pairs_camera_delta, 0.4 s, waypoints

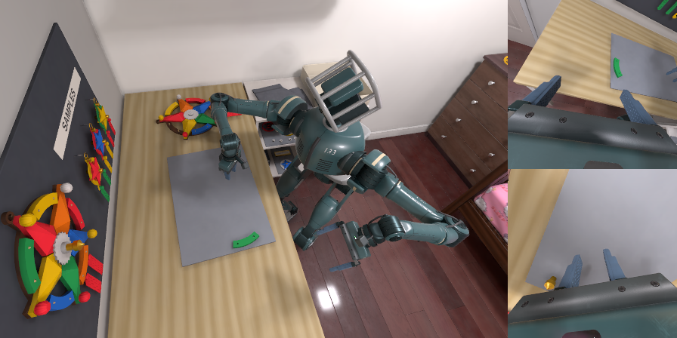R -103 19 1218, -4 59 81, -45 71 -54, 40. L 239 266 893, -79 44 43, -23 -86 46, 110. Base. Camera 1077, 5 -59 -81

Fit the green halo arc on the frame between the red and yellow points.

R: position x=+36 y=+115 z=-81 rotation rx=+0.9 ry=-15.0 rz=-20.9
